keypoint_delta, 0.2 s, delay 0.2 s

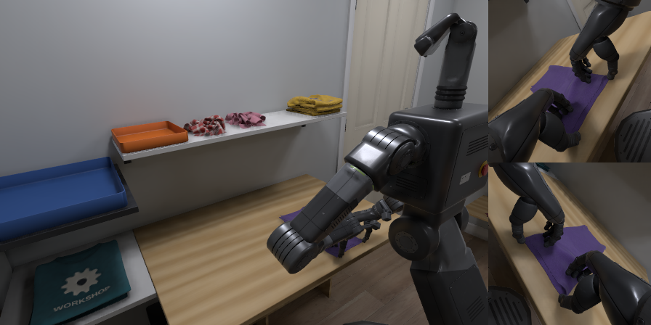R 428 697 934, -9 100 -1, -85 -7 53, 40, tips 15 18 124, 21 72 125, 4 75 125, -13 71 121, -28 73 109. L 328 697 864, 5 100 8, 7 7 -99, 42, tips 14 -18 124, 21 -73 125, 4 -76 125, -12 -72 122, -28 -74 109. Base. Camera 1493, -2 35 94, 100 5 0

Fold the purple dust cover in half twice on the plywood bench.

R498504502468498520517500489t502521495i500489498m500492498r500494500l500494500 L499504504497498534501500477t502479496i500511498m500507499r500505500l500505500 B500500500
